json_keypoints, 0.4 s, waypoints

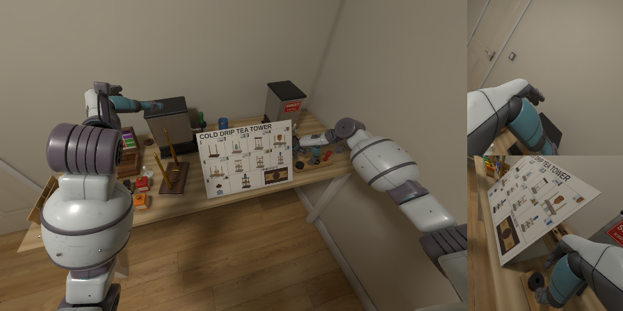R 719 -411 69, 0 0 -100, 65 76 0, 30, tips 21 23 153, 22 93 154, 9 54 92. L 640 219 470, 85 -40 -34, -46 -88 -11, 119, tips 21 13 152, 30 -130 154, 6 -130 154. Base. Camera 162 -8 719, 68 -7 -73, -10 -100 0
{"right": {"points": [719.4, -411.6, 189.3, 702.5, -430.5, 69.3, 735.4, -392.3, 69.3], "thumb": [21.2, 22.7, 152.9], "index": [21.5, 93.1, 154.4], "middle": [9.0, 53.9, 92.5]}, "left": {"points": [538.1, 267.2, 510.3, 608.4, 157.9, 462.0, 672.3, 280.2, 477.9], "thumb": [21.3, 13.5, 151.9], "index": [29.9, -129.6, 153.6], "middle": [5.8, -130.1, 154.5]}, "base": [0.0, 0.0, 0.000]}

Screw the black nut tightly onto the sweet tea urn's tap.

{"right": {"points": [719.9, -411.5, 166.3, 706.8, -433.7, 46.4, 730.9, -389.4, 46.2], "thumb": [21.3, 22.4, 152.9], "index": [21.2, 93.1, 154.5], "middle": [8.9, 54.1, 92.2]}, "left": {"points": [538.4, 267.4, 510.0, 608.6, 157.9, 461.7, 672.6, 280.3, 477.6]}, "base": [0.1, -0.1, 0.000]}
